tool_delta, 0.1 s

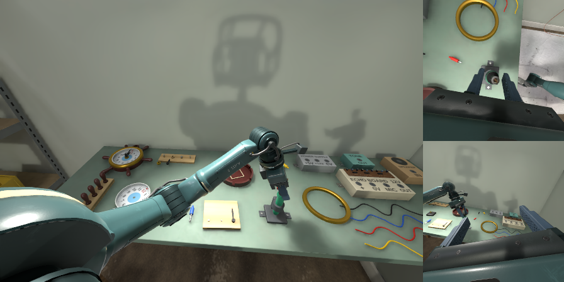R 438 189 9, -1 7 100, 93 -37 3, 110. L 236 428 355, 45 89 -9, -20 0 -98, 40. Base. Head 28 34. Camera 567, 0 55 83, 100 0 0

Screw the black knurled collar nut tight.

R500500500 L500499500500481500500 B500500500
